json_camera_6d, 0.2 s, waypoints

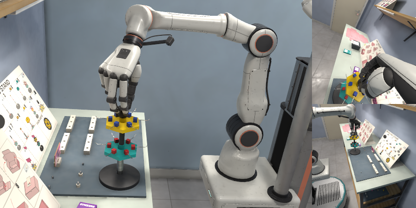R -99 7 1061, -6 92 38, -40 32 -86, 20, tips 21 47 177, 34 85 178, 8 90 178, -14 61 79, -31 60 72. Base. Camera 721, 9 -91 -40
{"arm": {"position": [-0.099, 0.007, 1.061], "rotation": [0.914, 0.206, -0.349, -0.400, 0.322, -0.858], "gripper": 0.020, "thumb": [0.021, 0.047, 0.177], "index": [0.034, 0.085, 0.178], "middle": [0.008, 0.090, 0.178], "ring": [-0.014, 0.061, 0.079], "little": [-0.031, 0.060, 0.072]}, "base": [0.000, 0.000, 0.000]}

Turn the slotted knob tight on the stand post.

{"arm": {"position": [-0.099, 0.008, 1.060], "rotation": [0.578, 0.357, -0.734, -0.811, 0.150, -0.565], "gripper": 0.005, "thumb": [0.022, 0.062, 0.173], "index": [0.033, 0.079, 0.176], "middle": [0.008, 0.082, 0.175], "ring": [-0.014, 0.062, 0.079], "little": [-0.030, 0.059, 0.073]}, "base": [0.000, 0.000, 0.000]}
